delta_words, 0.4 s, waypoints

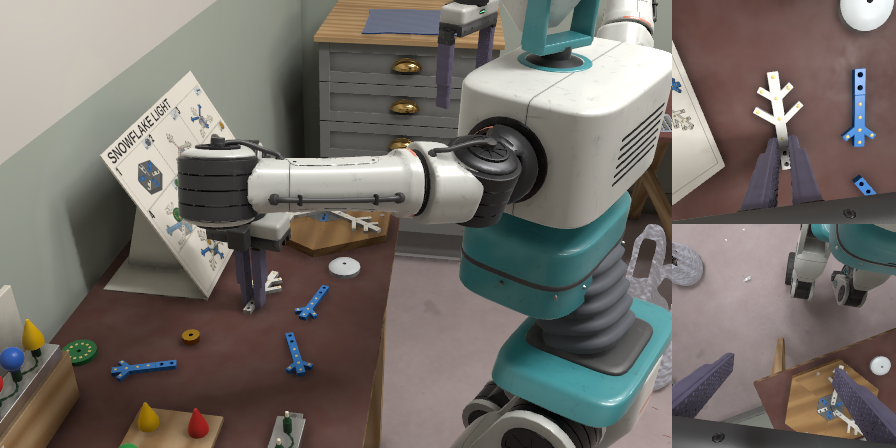R 238 457 1270, 0 100 0, -63 0 -77, 128. L -142 715 965, 0 100 0, 95 0 -32, 13. Base. Camera 1529, 0 51 86, 100 0 0

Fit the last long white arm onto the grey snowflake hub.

R right 1 away 1 L right 20 up 40 away 40 cw 1 close 13 B500500500
